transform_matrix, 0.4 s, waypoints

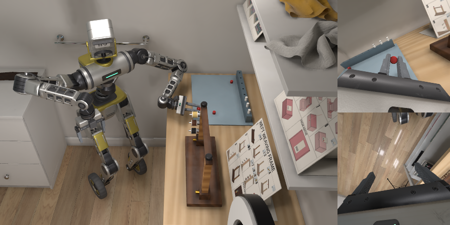R 376 -275 273, 0 0 -100, 0 100 0, 110. L 414 373 101, 71 69 -13, 51 -63 -59, 19. Base. Camera 1466 -664 1437, -58 45 -68, 62 79 0
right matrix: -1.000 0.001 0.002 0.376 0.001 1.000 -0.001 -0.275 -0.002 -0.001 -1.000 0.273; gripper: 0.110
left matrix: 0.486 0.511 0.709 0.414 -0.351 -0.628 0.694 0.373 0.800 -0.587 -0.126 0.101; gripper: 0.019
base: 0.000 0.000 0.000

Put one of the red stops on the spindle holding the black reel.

right matrix: -1.000 0.001 0.001 0.376 0.001 1.000 0.000 -0.275 -0.001 0.000 -1.000 0.272
left matrix: 0.347 0.420 0.839 0.459 -0.722 -0.451 0.525 0.252 0.598 -0.788 0.147 0.107; gripper: 0.000
